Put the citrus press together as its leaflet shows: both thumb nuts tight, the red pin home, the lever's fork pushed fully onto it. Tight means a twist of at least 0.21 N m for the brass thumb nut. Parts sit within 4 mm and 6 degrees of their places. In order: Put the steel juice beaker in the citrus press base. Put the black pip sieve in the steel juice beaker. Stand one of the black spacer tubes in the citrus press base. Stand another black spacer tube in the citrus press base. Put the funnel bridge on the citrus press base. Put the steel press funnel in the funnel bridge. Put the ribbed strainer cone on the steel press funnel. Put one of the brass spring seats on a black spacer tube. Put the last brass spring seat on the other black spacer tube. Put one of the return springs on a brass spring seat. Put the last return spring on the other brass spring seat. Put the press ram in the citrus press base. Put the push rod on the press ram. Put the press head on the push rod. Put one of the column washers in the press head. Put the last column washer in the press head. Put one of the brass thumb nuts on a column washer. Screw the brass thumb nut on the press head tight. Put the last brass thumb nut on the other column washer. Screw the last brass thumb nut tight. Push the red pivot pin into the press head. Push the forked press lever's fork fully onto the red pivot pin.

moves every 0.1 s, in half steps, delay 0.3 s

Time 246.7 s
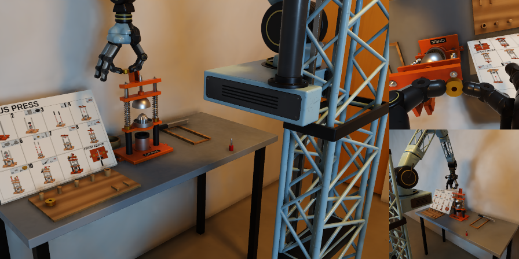C520 R439572605500600500416500446024t500476657i530594676m500522660r470594677e515420573

R500540500
R501530498
R501520498
R500516500
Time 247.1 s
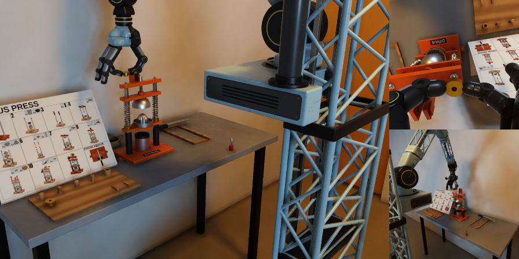C520 R439576605500600500416500445024t500476657i530594676m500522660r470594677e513422574

R500510500
hold
hold
hold
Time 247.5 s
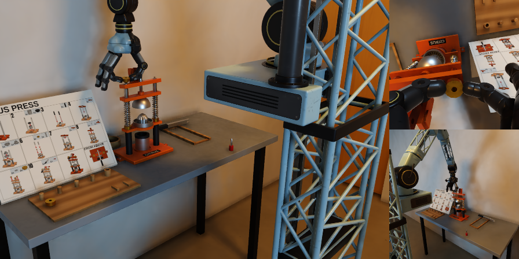C520 R439581605500600500416500446023t500476657i530594676m500522660r470594677e510424575

R500502500500520500500
R500502500500542500500
R499502502500558500500
R500502503500568500500
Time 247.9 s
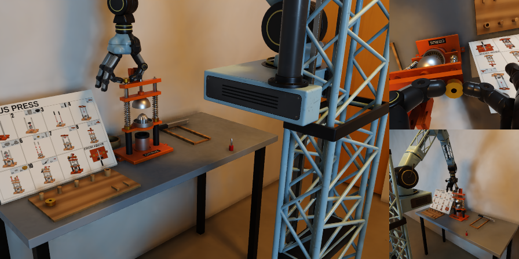C520 R439581605500600500416500445023t500476657i530594676m500522660r470594677e510424575

R500502503500574500500
R500502503498576499500
R500502503497576500500
R503504502499576502500
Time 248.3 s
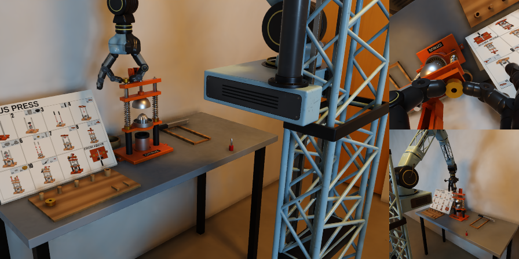C520 R439581605500600500402500482023t500476657i530594676m500522660r470594677e507424571

R503502502500574500500
R503502502500572500500
R503502502500560500500
R503502502500544500500
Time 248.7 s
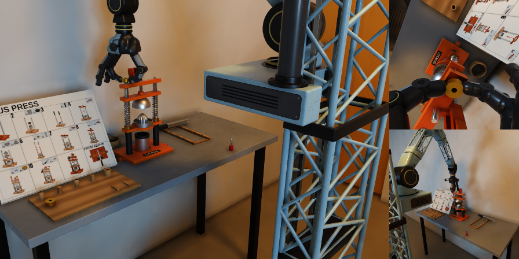C520 R439581605499600500407500537023t500476657i530594676m500522660r470594677e503424566

R503502502498524499500t500502500m500493497
R503502502
hold
hold
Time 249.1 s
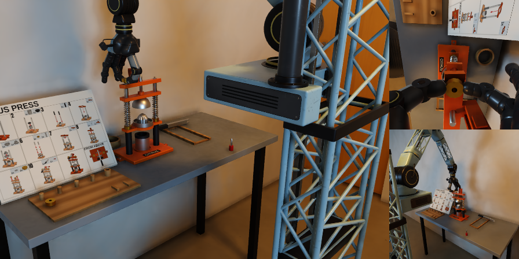C520 R439581605500600500431499573023t500476657i530594676m500522660r470594677e500424561

Rt500501500m500497499
Rt500500499m500499500
Rt500499500m500501500
Rt500499500
Rt500499500m500501500
Rt500498500i500502499m500501500r500502499
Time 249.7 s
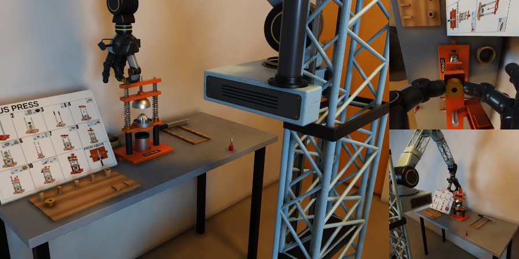C520 R439581605500600500434500575025t500475657i530594676m500523660r470594677e500424560

Rt500494501m500505500
Rt500495500
Rt500497500i500506497r500506497
Rt500499500i500517491m500501500r500516491
Ri500520489r500519489
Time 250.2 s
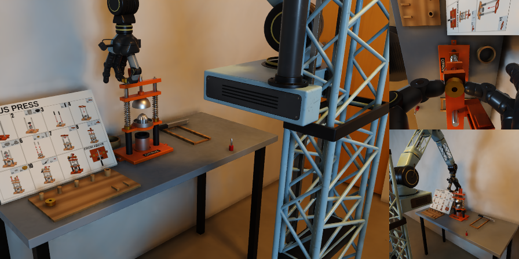C520 R439581605500600500434500575029t500473657i530596675m500525660r470595676e500424561

Rt500499501i500515490r500518488
Ri500513490r500514489
Ri500509493r500510492
Ri500507494
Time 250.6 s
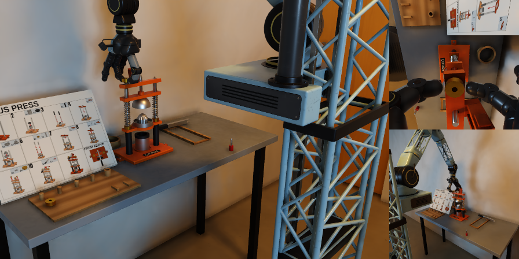C520 R439581605500600500434500575036t500470657i530610668m500529660r470609669e500424561

hold
hold
R489500487i500505496
R482498474i500505496
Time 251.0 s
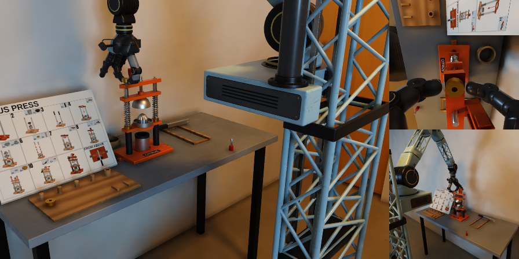C520 R439581605500600500434500575037t500469658i530624657m500529660r470624658e500424561

R496498465
R515500469i500503497r500500499
R517500490i500501499
R506500512r500501499
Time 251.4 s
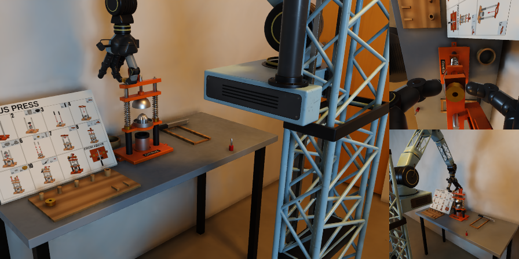C520 R437581603500600500434500575037t500469658i530622659m500529660r470624657e499424559

R509502521m500496499
R517500525m500496499
R523500519
R527500514m500494498
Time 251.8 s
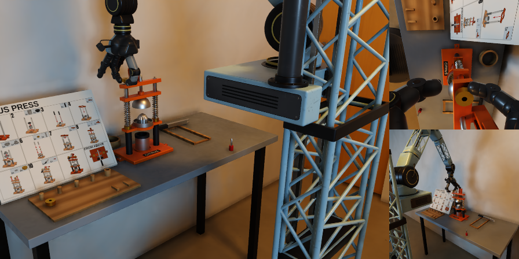C520 R438581600500600500434500575039t500469658i530625657m500531661r470624657e500423558

R528500506m500492498
R522500504
R493500527m500490497
R461500551m500490497
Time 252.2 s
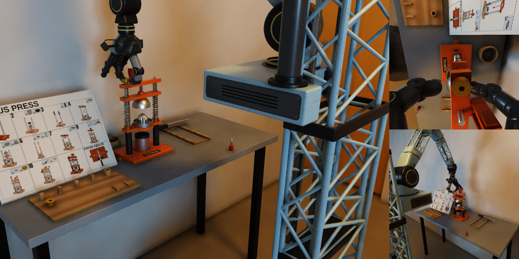C520 R442581604500600500434500575041t500469658i530625657m500533661r470625657e502423560

R464500533m500497499
R485500497m500503501
R490498476m500504501
R484502474t500503499
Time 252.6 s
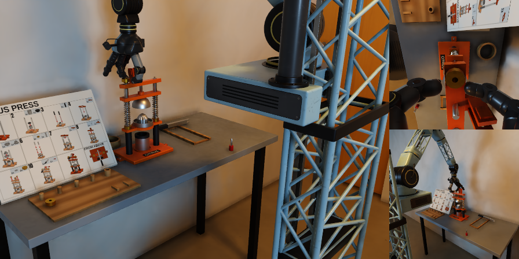C520 R440581610500600500434500575033t500469658i530625657m500525659r470625657e501424563

R477500481t500504499
R475498487
R472500494
R478500496t500505498
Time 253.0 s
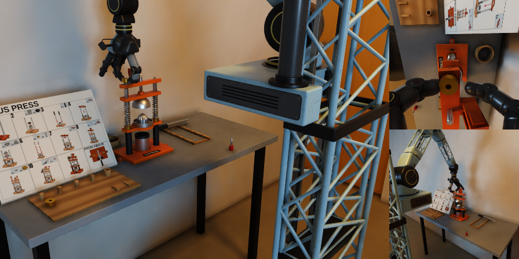C520 R438582607500600500434500575037t500467658i530625657m500527660r470625657e499425562

R512500474
R544500453
R540498469t500501500
R518498503t500498501
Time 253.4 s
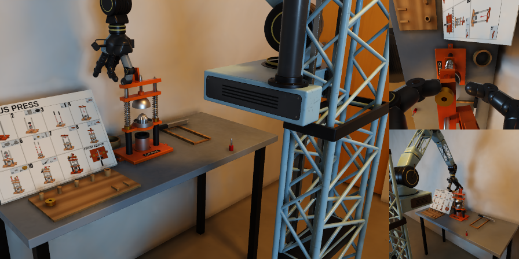C520 R433582605500600500434500575036t500468658i530625657m500528660r470625657e497426561

R511502523
R517500525
R523500519500502500500
R525502513m500494499
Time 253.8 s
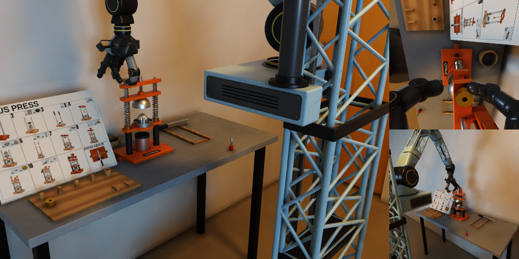C520 R438582600500600500434500575036t500471657i530625657m500531660r470625657e500423558

R526500504m500493498
R522500504m500492498
R492500529m500491497
R461500551m500490497
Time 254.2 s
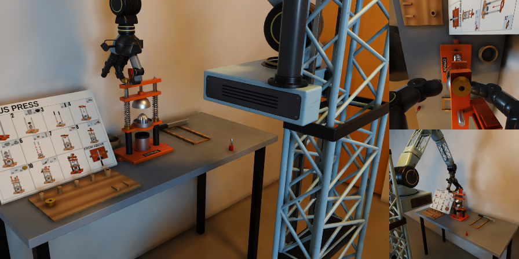C520 R442582604500600500434500575040t500470658i530625657m500533661r470625657e502423560

R464502533m500497499
R485502497m500502501
R489498477
R483500473t500503499m500503501
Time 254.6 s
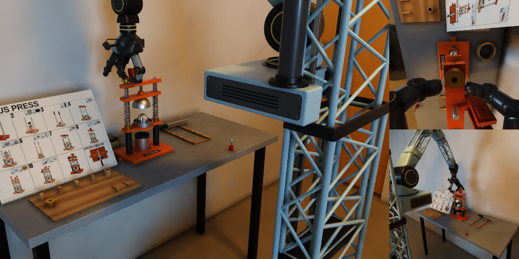C520 R440582610500600500434500575033t500469658i530625657m500526659r470625657e501425563

R478500479t500504499
R475500487
R472500494
R476500495t500504498
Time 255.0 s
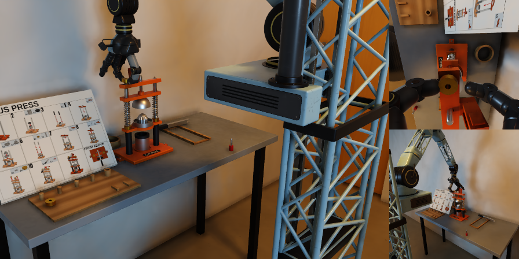C520 R438582607500600500434500575037t500467659i530625657m500527660r470625657e499425562

R512500474t500505498
R546500454
R541498471t500501500
R516498502t500498501
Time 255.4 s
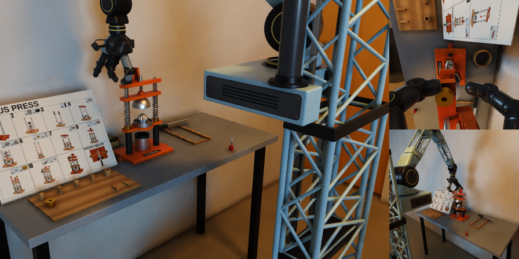C520 R433582605500600500434500575037t500468658i530625657m500528660r470625657e497426561

R509504521
R515500523m500496499
R523500519
R525502513m500494498
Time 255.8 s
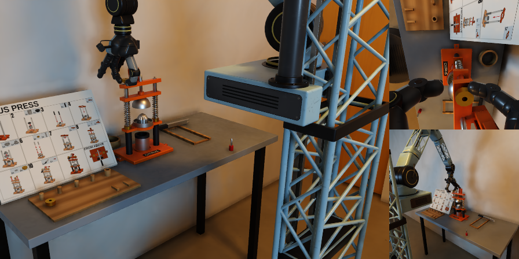C520 R438582600500600500434499575037t500471657i530625657m500531661r470625657e500423558

R526500504m500493498
R523500502m500492497
R493500527m500491497
R461500551m500490497e473526520
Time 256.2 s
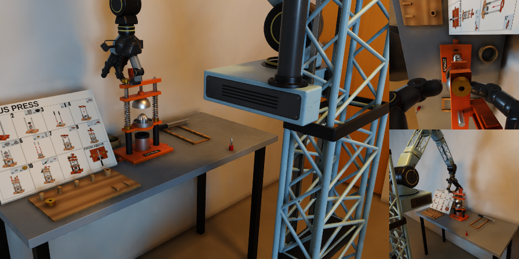C520 R442582604500600500434500575040t500470658i530625657m500533661r470625657e502423560

R464502533m500497499
R485502497m500502501
R488498476m500504501
R483502473t500503499m500503501
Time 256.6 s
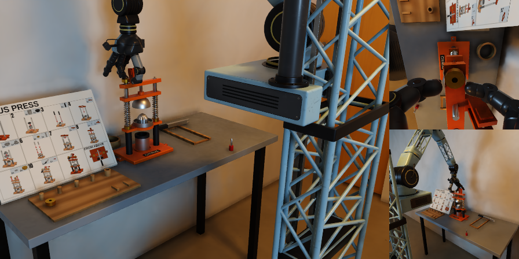C520 R440582610500600500434500575033t500469658i530625657m500526659r470625657e500425563

R476500478
R473498486t500504499
R472500494
R478500496t500504499
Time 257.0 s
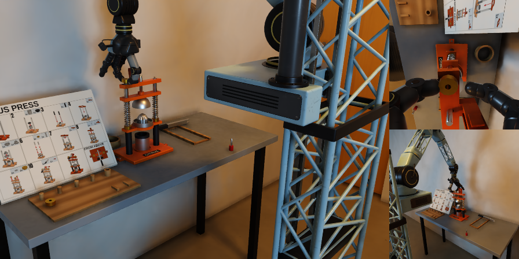C520 R438582607500600500434500575038t500467658i530625657m500528660r470625657e499425561

R512500474t500504499
R545500451t500504499
R541500468t500501499
R515500503t500499500
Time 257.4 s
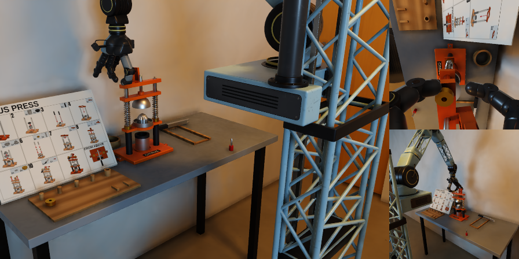C520 R433582605500600500434500575037t500468658i530625657m500528660r470625657e496426560

R510504524
R517500525t500498501
R521498518m500497500
R525500513m500494499
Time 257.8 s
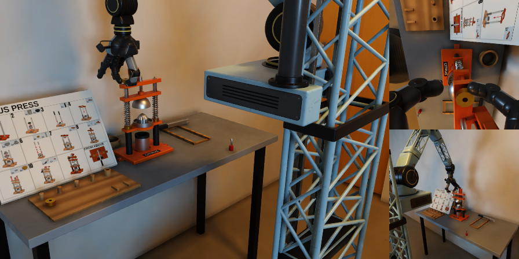C520 R438582600500600500434499575037t500471657i530625657m500531660r470625657e500423557

R528502506m500493498
R524500500m500492498
R504500508m500491497
R480502518m500490497
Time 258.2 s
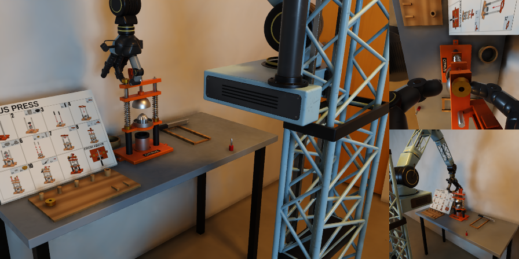C520 R442582604500600500434500575041t500470658i530625657m500533661r470625657e501423560

R469502509m500491497
R470500493m500495498
R484498488m500501500
Rm500504501
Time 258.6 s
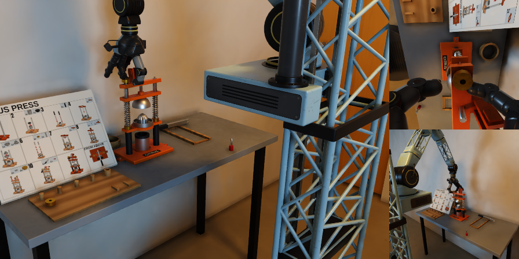C520 R443582606500600500434500575035t500469658i530625657m500527660r470625657e501423561

R500500500m500504502
Rm500503501
R498500499
R491496489
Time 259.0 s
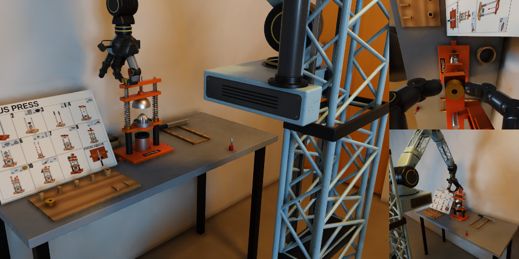C520 R439582605500600500434500575033t500469658i530625657m500525659r470625657e499424560

R486492478
R498494469
R515498469
R515500489
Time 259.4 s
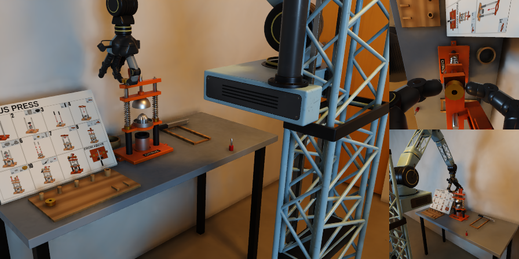C520 R438582604500600500434500575036t500469658i530625657m500528660r470625657e499424560

R508500513
R510502524
R517500525m500497499
R521500518m500496499
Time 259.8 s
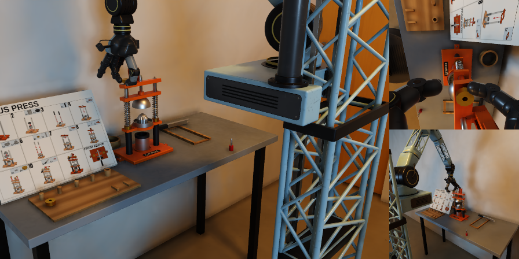C520 R438581599500600500434499575039t500469658i530625657m500531661r470625657e500423557

R525500513m500494499
R528500506
R524500505m500492498
R492500529m500491497
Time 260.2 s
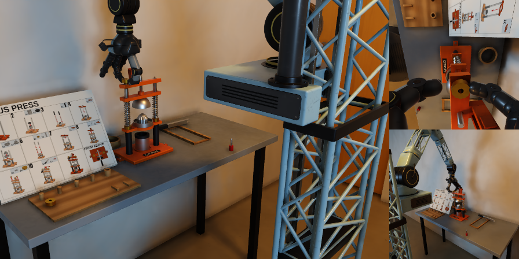C520 R440581603500600500434500575041t500469658i530625657m500533661r470625657e501423559

R461500551m500490497
R465502534m500497499
R488502496m500502501
R489498475t500503499m500504501
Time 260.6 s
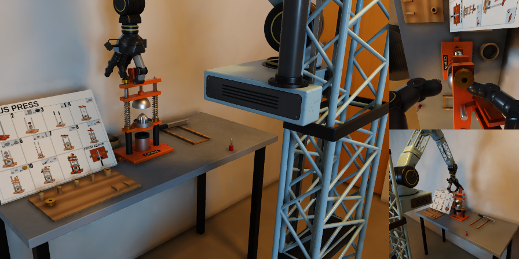C520 R443581606500600500434500575036t500469658i530625657m500528660r470625657e502423561

R483500473t500504499
R477500481
R477498488
R472500494t500505498
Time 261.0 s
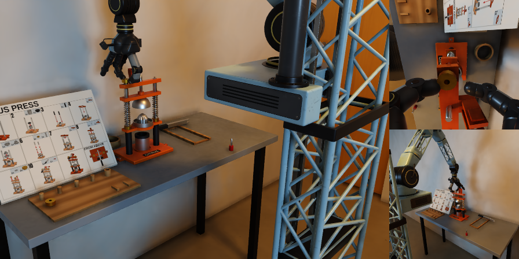C520 R439581608500600500434500575037t500467659i530625657m500527660r470625657e499425562

R478500496
R510500475
R546500454t500504499
R541498468t500501500
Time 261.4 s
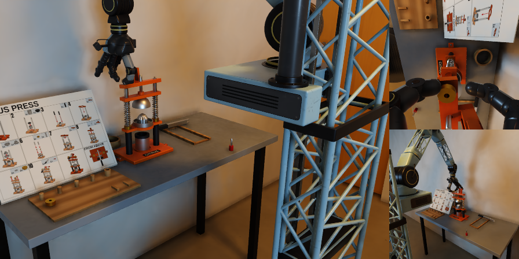C520 R434582605500600500434500575037t500468658i530625657m500528660r470625657e497426560

R516498502t500498501
R508502523
R516500526m500497499
R523498519m500496499
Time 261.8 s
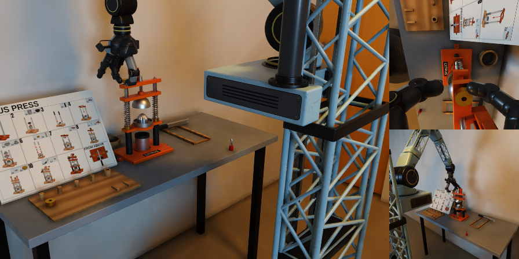C520 R438581599499600501434499575037t500472657i530625657m500532661r470625657e500423557

R525500513
R526502504m500493498
R522500504m500492498
R493500527
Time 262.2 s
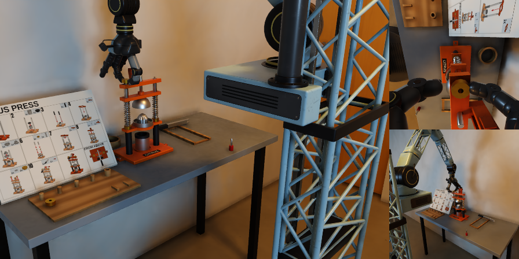C520 R441581603500600500434500575040t500470658i530625657m500533661r470625657e501423559

R462500552m500490497
R465502534m500497499
R485502497m500502501
R488498476
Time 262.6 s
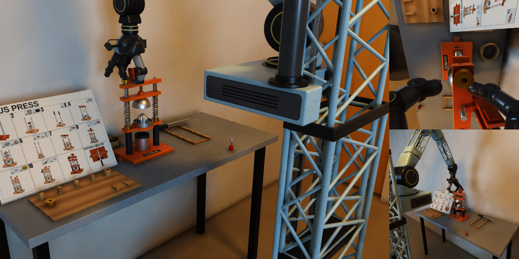C520 R443581606500600500434500575036t500469658i530625657m500529660r470625657e502423561

R483500473t500503499m500503501
R478500479t500504499
R475500487
R472500494t500505498
